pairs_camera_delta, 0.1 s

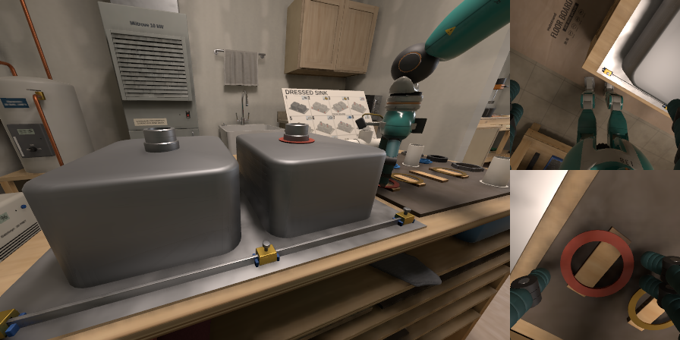R 320 7 431, 0 94 35, 55 -29 78, 80, tips 0 -49 146, 12 48 147, -12 48 147. L -309 -180 48, 0 94 34, 70 -25 67, 126, tips 0 75 145, 12 -74 147, -12 -74 147. Base. Head -46 20. Camera 196, 0 -94 -34

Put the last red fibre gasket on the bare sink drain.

R: position x=+0 y=+12 z=+6 rotation rx=+0.3 ry=+0.1 rz=-0.4 grip=+1 thumb thumb_x=+0 thumb_y=+0 thumb_z=+0 middle middle_x=+0 middle_y=+0 middle_z=+0 | L: position x=+0 y=+0 z=+0 | base forward=+0 left=+0 turn_left=+0.0
